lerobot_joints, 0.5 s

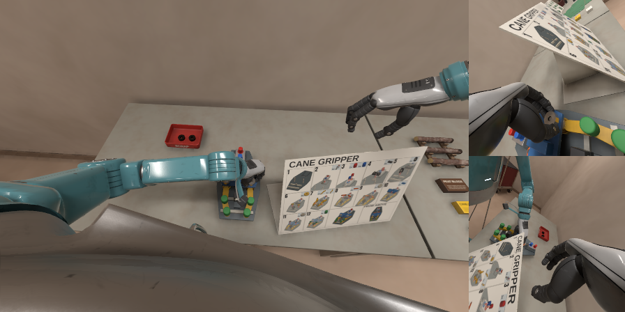R joints 86 57 -74 100 110 -70 -39, 464 -209 1112, 1 0 -100, 19 98 0, 44, tips 15 17 124, 24 76 125, 7 76 125. L joints 35 29 -70 116 16 -69 40, 371 32 868, 0 1 -100, -81 59 1, 22, tips 15 -28 124, 24 -65 125, 6 -65 125. Torso joints 382. Base. Head 16 57. Camera 111 19 1425, 52 15 -84, 27 -96 0
{"right_j1.pos": 85.6, "right_j2.pos": 56.8, "right_j3.pos": -73.7, "right_j4.pos": 99.6, "right_j5.pos": 109.5, "right_j6.pos": -69.9, "right_j7.pos": -39.5, "right_grip.pos": 46, "right_thumb_x.pos": 15.0, "right_thumb_y.pos": 17.4, "right_thumb_z.pos": 124.4, "right_index_x.pos": 23.7, "right_index_y.pos": 76.2, "right_index_z.pos": 125.2, "right_middle_x.pos": 6.8, "right_middle_y.pos": 75.9, "right_middle_z.pos": 125.2, "left_j1.pos": 35.2, "left_j2.pos": 29.2, "left_j3.pos": -69.7, "left_j4.pos": 115.6, "left_j5.pos": 16.2, "left_j6.pos": -68.9, "left_j7.pos": 40.1, "left_grip.pos": 23, "left_thumb_x.pos": 14.9, "left_thumb_y.pos": -28.0, "left_thumb_z.pos": 124.3, "left_index_x.pos": 24.0, "left_index_y.pos": -64.8, "left_index_z.pos": 125.3, "left_middle_x.pos": 6.3, "left_middle_y.pos": -64.8, "left_middle_z.pos": 124.6, "t1.pos": 382.3, "forward.pos": 0.0, "left.pos": 0.0, "turn_left.pos": 0.0, "pan.pos": 16.0, "tilt.pos": 57.3}

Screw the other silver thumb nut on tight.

{"right_j1.pos": 85.6, "right_j2.pos": 56.7, "right_j3.pos": -73.8, "right_j4.pos": 99.6, "right_j5.pos": 109.5, "right_j6.pos": -69.9, "right_j7.pos": -39.5, "right_grip.pos": 45, "right_thumb_x.pos": 15.3, "right_thumb_y.pos": 17.0, "right_thumb_z.pos": 124.3, "right_index_x.pos": 23.7, "right_index_y.pos": 76.0, "right_index_z.pos": 125.2, "right_middle_x.pos": 6.7, "right_middle_y.pos": 76.6, "right_middle_z.pos": 125.0, "left_j1.pos": 57.8, "left_j2.pos": 31.6, "left_j3.pos": -84.1, "left_j4.pos": 97.4, "left_j5.pos": 79.6, "left_j6.pos": -49.8, "left_j7.pos": -37.8, "left_grip.pos": 7, "left_thumb_x.pos": 17.2, "left_thumb_y.pos": -52.4, "left_thumb_z.pos": 116.2, "left_index_x.pos": 21.9, "left_index_y.pos": -51.8, "left_index_z.pos": 121.4, "left_middle_x.pos": 6.1, "left_middle_y.pos": -55.3, "left_middle_z.pos": 121.1, "t1.pos": 382.5, "forward.pos": 0.0, "left.pos": 0.0, "turn_left.pos": 0.0, "pan.pos": 15.9, "tilt.pos": 57.3}
